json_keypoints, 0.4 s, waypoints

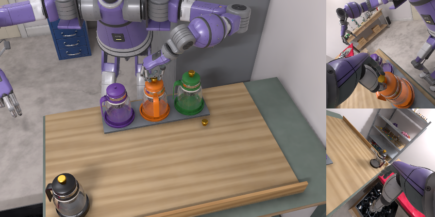R 532 -298 253, 0 0 -100, 82 58 0, 87, tips 15 -4 125, 24 97 126, 6 98 125, -10 40 66. L 338 179 213, 0 1 -100, -9 100 1, 21, tips 15 -27 125, 24 -62 126, 6 -64 126, -10 -40 66. Base. Camera 1325 257 1125, -67 -3 -74, -4 100 0
{"right": {"points": [532.4, -297.9, 372.8, 489.0, -329.3, 253.0, 576.0, -267.6, 252.7], "thumb": [15.1, -4.1, 124.5], "index": [24.0, 97.3, 125.7], "middle": [6.0, 97.7, 125.3], "ring": [-9.9, 40.1, 65.9]}, "left": {"points": [338.5, 178.6, 333.2, 336.3, 199.5, 213.3, 339.9, 159.0, 213.1], "thumb": [14.6, -27.4, 125.0], "index": [23.9, -62.5, 126.2], "middle": [6.5, -63.5, 126.0], "ring": [-10.2, -40.0, 65.9]}, "base": [0.0, 0.0, 0.000]}

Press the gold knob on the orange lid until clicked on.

{"right": {"points": [532.4, -297.8, 372.8, 489.0, -329.2, 252.9, 576.0, -267.5, 252.7], "thumb": [15.2, -4.2, 124.4], "index": [24.0, 97.5, 125.6], "middle": [6.0, 97.9, 125.3], "ring": [-9.9, 40.6, 65.5]}, "left": {"points": [338.6, 178.7, 338.9, 337.1, 191.7, 219.0, 339.2, 167.1, 218.9], "thumb": [15.6, -38.4, 122.1], "index": [22.8, -57.6, 124.4], "middle": [6.5, -59.6, 124.1], "ring": [-10.2, -40.0, 61.7]}, "base": [0.0, -0.1, 0.000]}
